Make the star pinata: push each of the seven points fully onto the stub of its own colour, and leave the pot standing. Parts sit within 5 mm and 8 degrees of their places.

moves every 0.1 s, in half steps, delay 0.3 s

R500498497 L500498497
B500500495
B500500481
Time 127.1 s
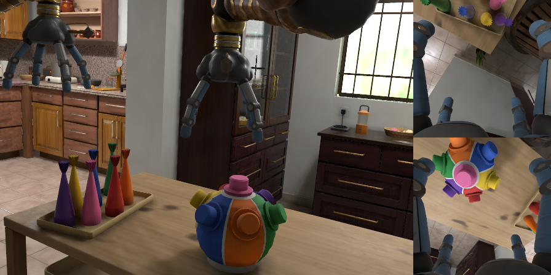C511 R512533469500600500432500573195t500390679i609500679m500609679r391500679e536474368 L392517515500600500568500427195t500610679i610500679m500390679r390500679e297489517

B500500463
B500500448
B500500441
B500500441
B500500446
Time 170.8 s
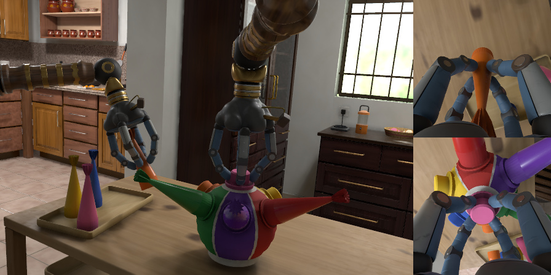C511 R524559461500600500400500504037t500472679i529500678m500529678r472501679e519464359 L458569513544586476489478403030t500525678i524500679m499475678r475500679e331511490

R497512497t500523488i469500482m500470483r532499481e495502509 L532492446483500467500
R498508499t500508496i489500495m500489495r512500495 L533494444481500466500
R498496496t500499500i501500500m500501500r499500500 L535496443482500469500e517524454
R497498497t500499500m500501500r499500500 L540498442486500476500e521518465
R497500497500500500500t500498500i501500500m500501500r498500500 L541498445491500482500
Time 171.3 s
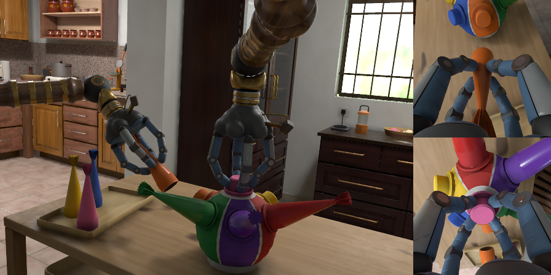C511 R524563461500600500400500493037t500472679i529500678m500529678r473501678e518464360 L468567500566566464481468407030t500525678i524500679m499475678r475500679e330520473

Rt500498499i501500499m500502499r498500499 L532500459
R498500496t500494499i504500499m499506499r494500499 L519502474
Rt500488499i511500499m500512500r488499500 L509500486500502500500
Rt500485500i517500500m500516501r484499501
Rt500484501i517500501m500517501r483499501
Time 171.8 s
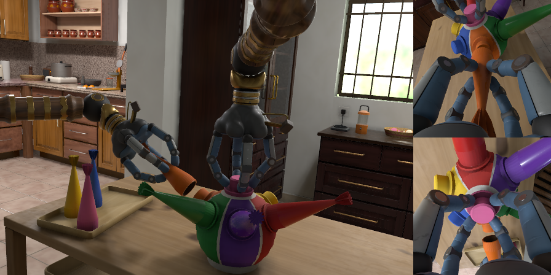C511 R524563461500600500400500493044t500468679i533500679m500532678r470501679e518464360 L479566485577547458475462411030t500525678i524500679m499475678r475500679e334524463

Ri511500500m500510500
Ri505500500m500505500
hold
R500506497t500502499i498500500m500499500r501500499 L501498496i480500490m501519490r520498490
R499518494 L505500491500498500500
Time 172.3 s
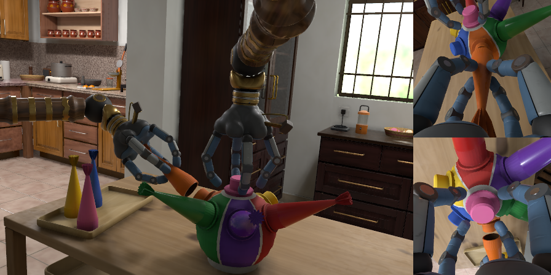C511 R524563461500600500400500493082t500449679i551500679m500551679r450500679e518464360 L480566485577547457474462411030t500525678i524500679m499475678r475500679e335525463

R501518493t500502500r501500500 L507502488
R499508494 L509502486501498498500
R500502497 L507502488
R500504497 L509502489
R500506497 L511504491
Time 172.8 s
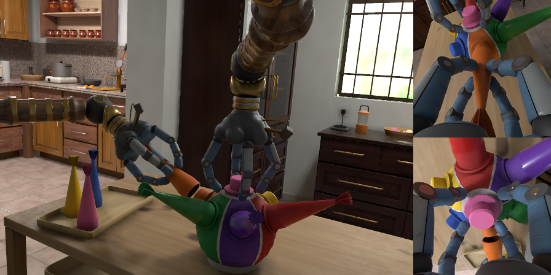C511 R524566460500600500400500493080t500450679i550500678m500550679r450500678e518466360 L481567484577547458475462411030t500525678i524500679m500475679r475500679e336525462

R498506496 L511506491
R498508496 L513508490
R497512497 L516508487
R497514497 L517510486
R497516497 L520512485
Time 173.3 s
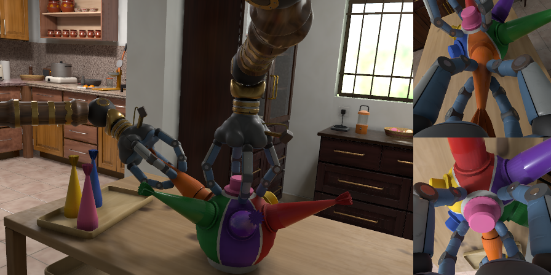C511 R524568460500600500400500493080t500450679i550500678m500550679r450500679e517467360 L485568481578547458475462411030t500525678i524500679m500475678r475500679e338526461

R497518497i499501501 L520510485500500500500e520506498
R494518498m499499501r501501500 L519508487
R493516499i498502501 L515504489
R490516499t500500499 L511500491
R490516499i496503501r502502500 L512500489
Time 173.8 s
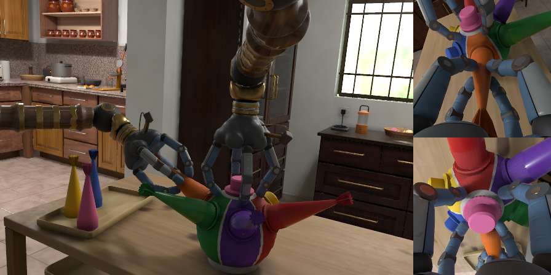C511 R524569460500600500400500493081t500450679i551499678m500550678r449499679e516467361 L489571479578547459475463411030t500525678i524500679m500475678r475500679e342527459

Rt500502499
Rt500505499i494503499m500495499r505501499
Rt500507499i491502498m500491498r508501498 Li480499490m499519490r519498491
Rm500491497
Rt500506499m500493498r507501499 Lt500494497i490499495m500510495r510499495
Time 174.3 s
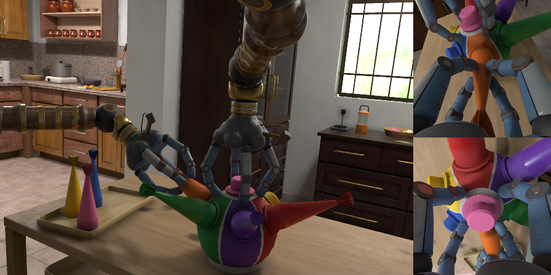C511 R524569460501600499400501493082t500448679i553498679m500550679r449499679e516467362 L490571479578547459475463411030t500525678i524500679m500475678r475500679e343528459

R495514496t500503499i495502499m500498499r502501499 L505500491t500501500i500501500m501500500r501500500
R498514496t500499500i499503500m500504500r498501500 L502500494i501500500m500499500r499500500
R501512496t500498500i500502500m500505500r496501500 L501500496t500502500i501500500m500499500r499500500
R501506496i500502501m500505501 L500500497t500502500i502500500m500498500r498500500
R498500496t500497501m500505501r496500501 Lt500503500i502500500m500498500r497500500
R498486496i500501501m500502501r498500501 L494496498t500509500i510500499m500491499r490500499
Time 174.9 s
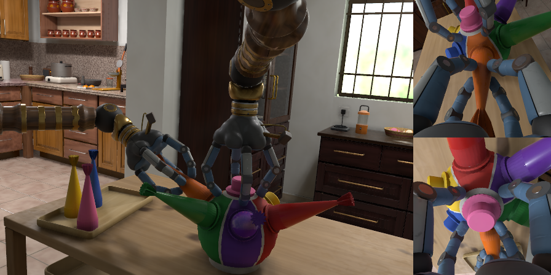C511 R524569460501600499400501493081t500448679i554498678m500549678r450500678e516467362 L490571479578547459475463411033t500526678i526500679m500473679r474500679e343528459

R499470494t500498500 L486490501t500508501i511500499m500492500r491500500
R499464494m500499500r501500500e511480493 L474482509i508500499m500494500r494500500
R500472497t500501500 L463476516i503500501
R498482499500502500500t500501500 L447468526i499500500
R497494497500508500500 L431458536e448480519
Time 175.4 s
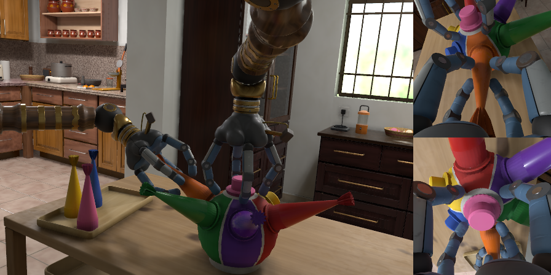C511 R525567460500600499400500493090t500445679i554500679m500555679r445500679e517466360 L489571479578547458475462411048t500534678i533500679m500467678r467500678e342528459

R500498497500518500500 L421450541500500500500i499500500e442474522
R500498497500528500500 L422446544500500503500e446474520
R500498497502540501500t500505500i494500500m500494500r505500500 L426442545504498511500e454472527
R498500496502548501500 L434442544508496522500e461468540
R501500496500554500500t500505500i494500500m500494500r505500500 L441446542511494530500
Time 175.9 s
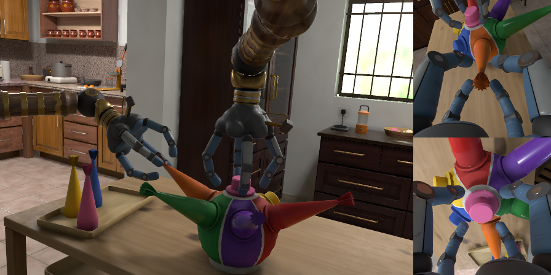C511 R524563460500600500400500500088t500446679i554500679m500554679r446500679e519464359 L473561488578547459476463410052t500536679i536500679m500465678r465500679e328522463

R500500497500556500500t500505500i494500500m500494500r505500500 L445452540513494532500
R500498497500556500500t500505500i495500500r505500500 L447458542513494532500
R498498496500556500500t500503499i494500498m500494498r505500499e495508503 L445464540511492533500
R500498497500550500500t500512496i482500494m500482494r517500494 L444470542513492534500
R500498497500542500500t500503499i496500499m500496499r503500499 L443474543513492534500
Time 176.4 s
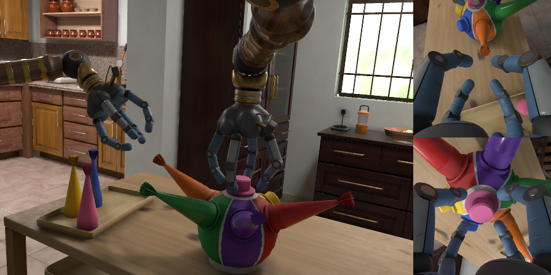C511 R524563460500600500411499545076t500452679i548500679m500548679r452500679e517468358 L455547501568566467488466407052t500536679i536500679m500465678r465500679e316513474

R498500496500532500500t500508498i489500497m500489497r511500497 L442484545513492534500e492452566
R498500496500520500500t500495502i509500503m500509503r493500503 L442494545514494533500e493450562
R500498497501512498500 L443508543514494533500e499456554
L444522542513492534500e504464548
R500498497500500500500 L449536536513492534500e511472543
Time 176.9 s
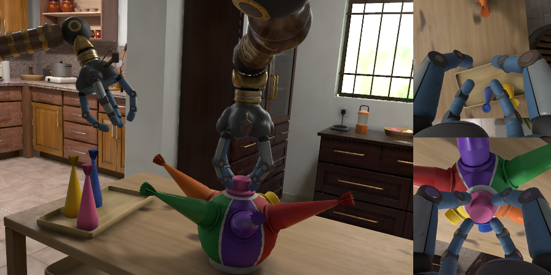C511 R524563460499600500439500579056t500461677i536500677m500536677r462500676e516470358 L438541514545587481505476403052t500536679i536500679m500465678r465500679e312501489

L457548529511492533500e520478538
L467552524511494530500
L476546516511496525500
L484534510507496519500
L489522504505496512500
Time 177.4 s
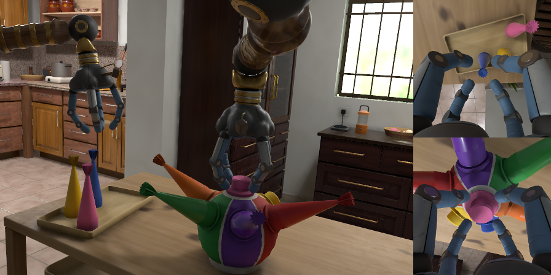C511 R525563460500600500443500582067t500457678i543500679m500543679r457500679e516471357 L423549526516599494517491402052t500536679i536500679m500465679r465500679e312492501

L494512498505498507500
hold
L500498497
hold
hold
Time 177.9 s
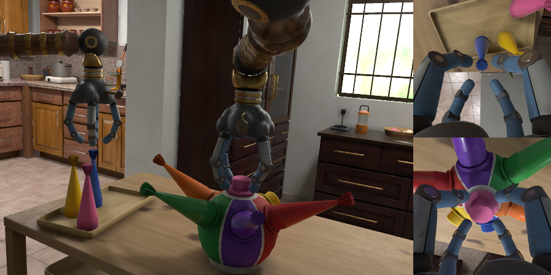C511 R525563460500600500443500582067t500457678i543500679m500543679r457500679e516471357 L418558529500600500521500402052t500536679i536500679m500465679r465500679e316491505

R500502497t500504500i495500500m500495500r504500500 L500510497
L500526497
R500502497t500504500r504500500 L498552499e508512494
Rt500504500i495500500m500495500r504500500 L498574499e511516491
Rt500504500i495500500m500495500r504500500 L498588499500500500500e513524485
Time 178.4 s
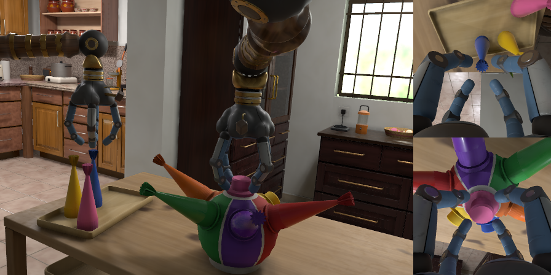C511 R525563460500600500443500582064t500458678i542500679m500542679r458500679e516471358 L418560529500600500521500402052t500536679i536500679m500465679r465500679e317491505

Rt500504500m500495500r504500500 L500592497t500497500i497500500m500502500r502500500e517528483
Rt500504500i495500500m500495500r504500500 L500582497t500495500i495500500m500504500r505500500e516524484
Rt500504500i500499500m500495500r504500500 L498564496t500495500i494500500
Rt500504500m500495500r504500500 L498544496t500495500i494500500m500504500r505500500
Rt500504500m500495500r505500500 L500526497t500495500i494500500m500504500r505500500
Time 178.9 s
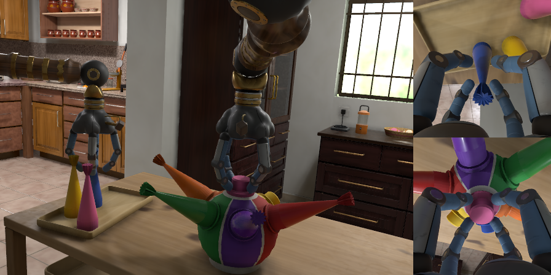C511 R525563460500600500443500582050t500465678i536500679m500535679r464500679e516471358 L418582530499600500521500402050t500535679i535500679m500465679r465500679e319497501

Rt500504500m500495500r505500500 L498510499t500495500i494500500m500504500r505500500
Rt500499500m500499500r505500500 Lt500495500i494500500m500504500r505500500
Rm500500499r505500500 Lt500495500i494500499m500505500r505500500
Rt500507497i491500496m500490495r508500496 Lt500500499i499500499r500500499
Rt500519492i475500488m500474486r524500487 Lt500497498i494500497m500503498r505500497
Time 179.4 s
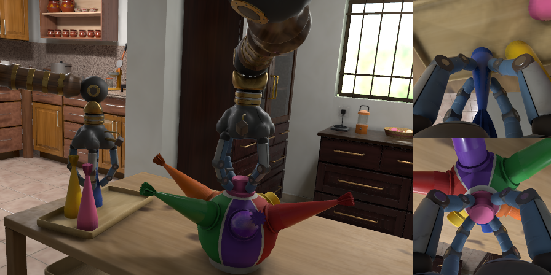C511 R525563460500600500443500582041t500469679i536500679m500530680r470500679e516471358 L418592530500600500521500402036t500527679i527500679m500471679r472500679e321500498

Rt500528485i463500478m500461475r537500475 Lt500492496i487500494m500510495r512500494
R497496495t500529483i463500477m500458472r539500473 L500496497t500486494i480500490m500516491r519500491
R497486495i465500478 L500486497t500486493i479500489m500518490r520500490
R497478495 L498472496r520501490
R494474498500494500500 L498450496m500518491e496486515
